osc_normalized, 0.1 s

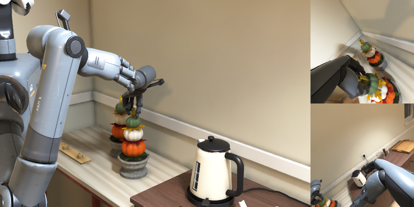R 360 -201 622, 12 84 -53, 97 -20 -10, 96, tips 17 -13 122, 29 106 123, 6 107 125, -18 107 121. L 464 432 300, -1 -1 -100, 52 -86 0, 30, tips 17 -23 124, 26 -70 124, 6 -70 124, -13 -40 67. Base. Camera 355 -1151 833, 12 95 -29, 99 -13 1

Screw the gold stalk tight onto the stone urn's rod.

[0.000, 0.000, 0.000, 0.000, 0.000, 0.000, -1.00, 0.000, 0.000, 0.000, 0.000, 0.000, 0.000, 0.000, 0.000, 0.000, 0.000, 0.000, 0.000, -0.004, -0.001, 0.001, 0.000, 0.000, 0.000, 0.42, 0.004, -0.011, 0.003, 0.001, 0.010, 0.000, 0.000, 0.010, 0.000, 0.000, 0.000, 0.000, 0.000, 0.000, 0.000]
